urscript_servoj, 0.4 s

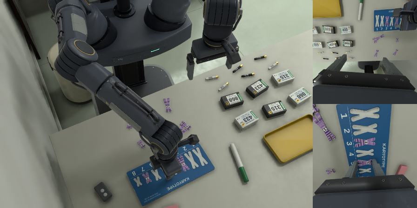R joints -2 75 29 50 -51 72 -65, 634 -58 18, 0 -1 -100, 99 15 0, 44. L joints -20 26 -1 86 -19 76 25, 477 132 257, 0 0 -100, 0 -100 0, 110. Torso joints 504. Camera 995 -188 1021, -51 15 -85, 32 95 -2
servoj([-0.0295, 1.3064, 0.5010, 0.8691, -0.8927, 1.2511, -1.1300]) # right
rq_move(152) # right
servoj([-0.3469, 0.4521, -0.0208, 1.4942, -0.3322, 1.3253, 0.4300]) # left
rq_move(0) # left
set_torso([0.504])

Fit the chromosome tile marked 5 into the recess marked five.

servoj([-0.0306, 1.3061, 0.5012, 0.8676, -0.8915, 1.2537, -1.1309]) # right
rq_move(118) # right
servoj([-0.3456, 0.4557, -0.0192, 1.4971, -0.3331, 1.3197, 0.4238]) # left
